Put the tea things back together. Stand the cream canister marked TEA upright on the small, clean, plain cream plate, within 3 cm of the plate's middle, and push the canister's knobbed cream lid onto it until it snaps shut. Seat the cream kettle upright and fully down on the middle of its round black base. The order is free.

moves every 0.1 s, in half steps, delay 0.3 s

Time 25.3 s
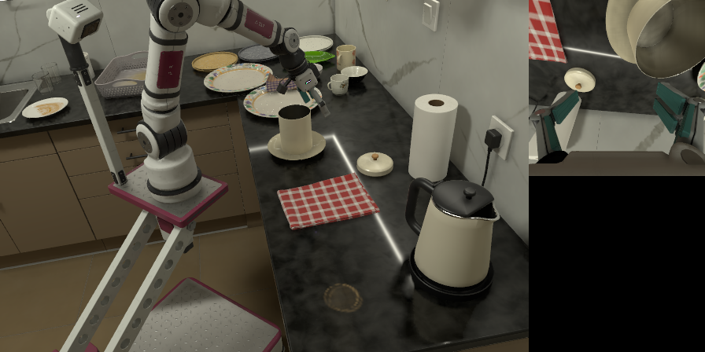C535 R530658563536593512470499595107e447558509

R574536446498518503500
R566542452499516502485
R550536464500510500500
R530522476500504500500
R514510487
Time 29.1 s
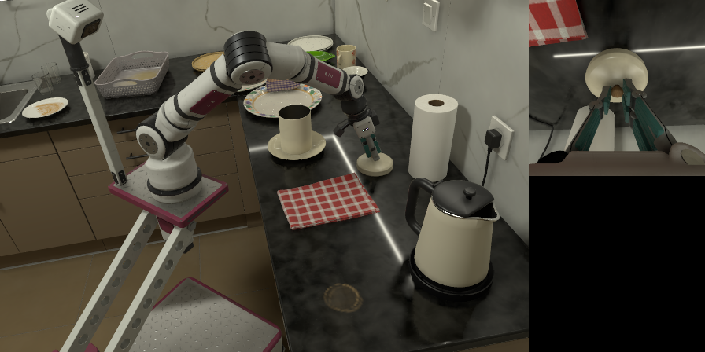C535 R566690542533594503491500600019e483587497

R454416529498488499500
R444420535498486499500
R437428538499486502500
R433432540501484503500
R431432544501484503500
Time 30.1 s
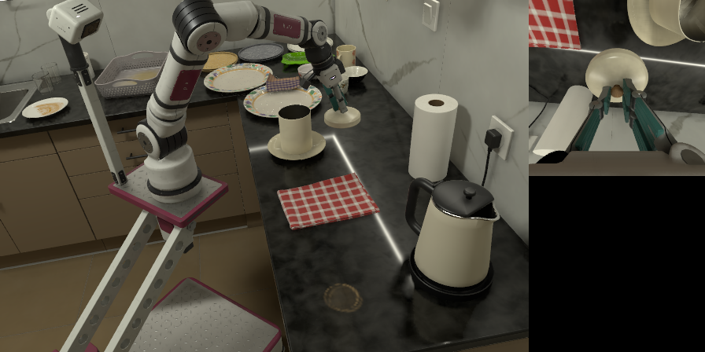C535 R541653558532594509472500596019e458566499

R414490555501484503500
R421498550502488501500
R430504543502490501500
R451508530
R473512515
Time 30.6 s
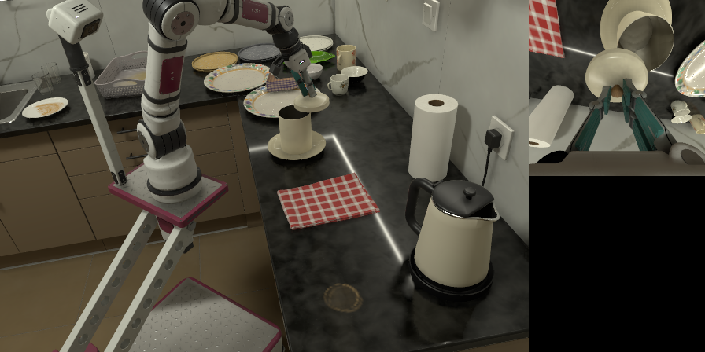C535 R519646572530594513458501591019e444558503

R488508505
R495502502500498500500
hold
hold
hold
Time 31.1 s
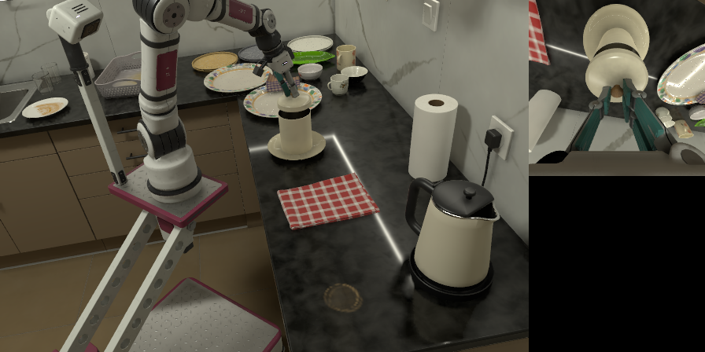C535 R508649578529594515454500589019e439556506

hold
hold
R501496498
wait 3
R497502498
R496508495
R496514495
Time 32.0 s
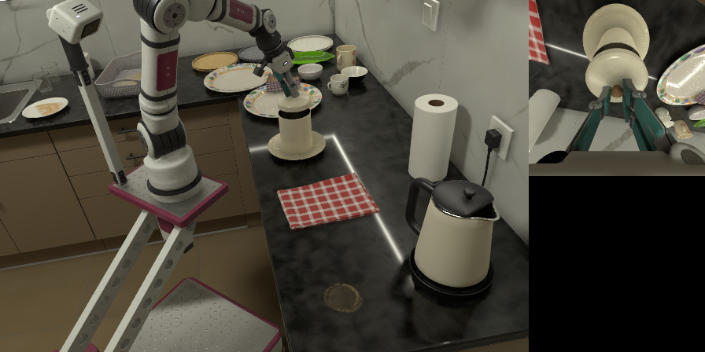C535 R508649579529594515453500588019e440556506

R495516497
R496516500
R498516499
R498516499
R498516499
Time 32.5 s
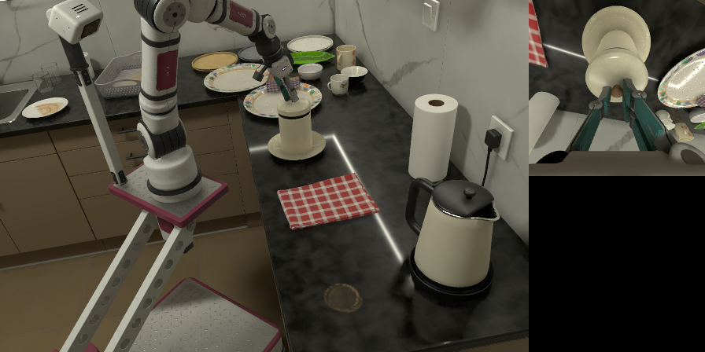C535 R508653578529594515453500588019e440556507

R499516497
R498514499
R498512499
R498512499
hold
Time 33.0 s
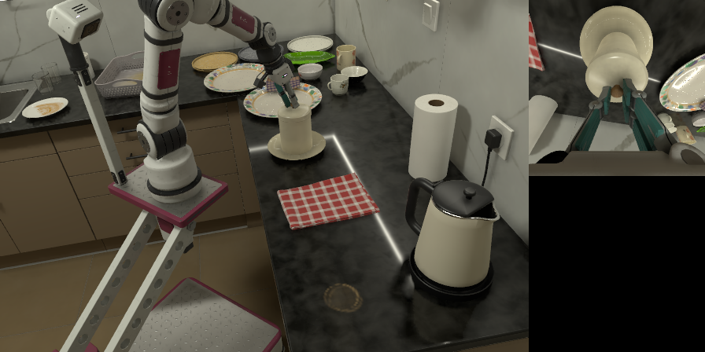C535 R508658578529594515453500588019e441556509

hold
hold
R498506499
R498502499499500502527
R498500499
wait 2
R498496499
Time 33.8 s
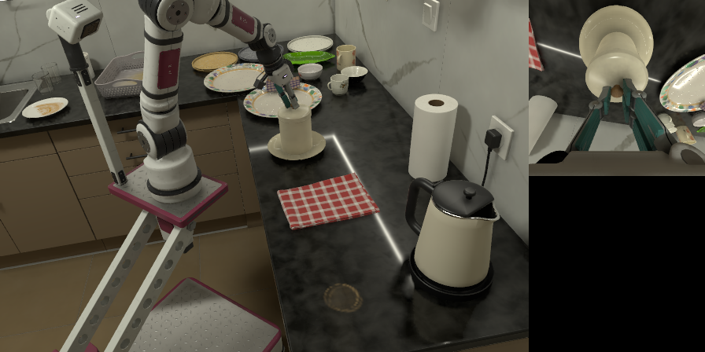C535 R508658578529594515453500588021e442556510

R498484499
R499464497501500498511
R495434497
R490412494500500500522e472500464
R483404490e476506454
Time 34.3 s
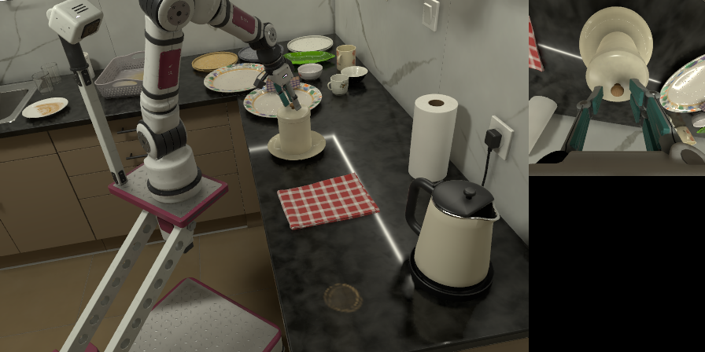C535 R507657578529595515453500588045e441556509

R477406487499500502512e478508453
R478428490e485506466
R485454494e490504481
R493478496e496502491
R497492498
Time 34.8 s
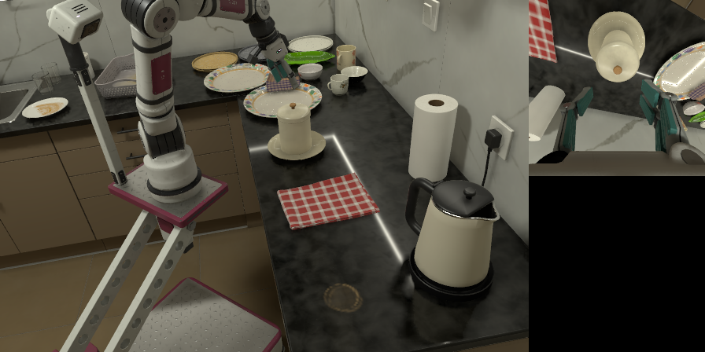C535 R504635576529594516453500588081e434557499

hold
hold
hold
hold
hold
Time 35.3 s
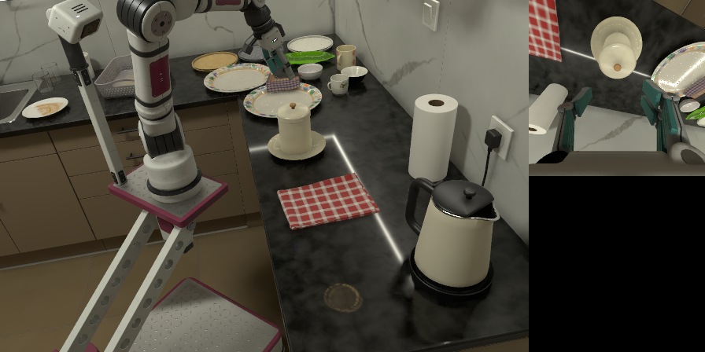C535 R502630575529595515453500588080e433557497

hold
hold
hold
hold
hold
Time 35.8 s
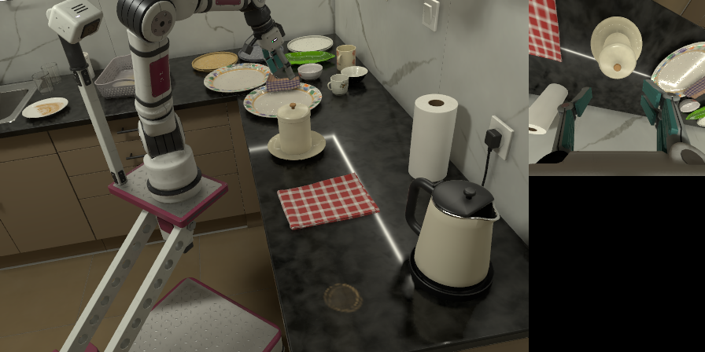C535 R502630575529595515453500588080e433557497

done
